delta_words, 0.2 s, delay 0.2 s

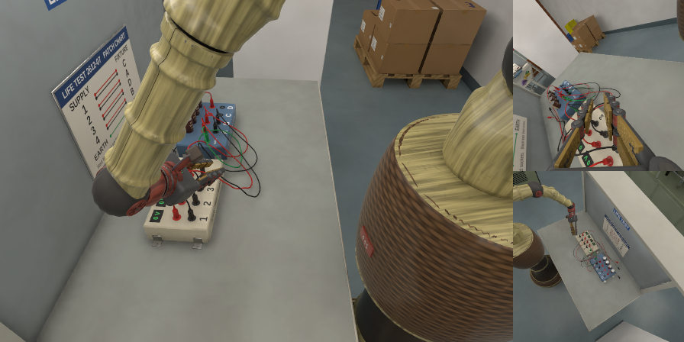R -107 509 555, 36 54 76, 61 48 -63, 22. Base. Camera 730, 0 68 73, 100 0 0

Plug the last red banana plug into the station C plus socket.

R left 1 up 12 away 10 tipnear 6 cw 14 tipleft 10 B500500500
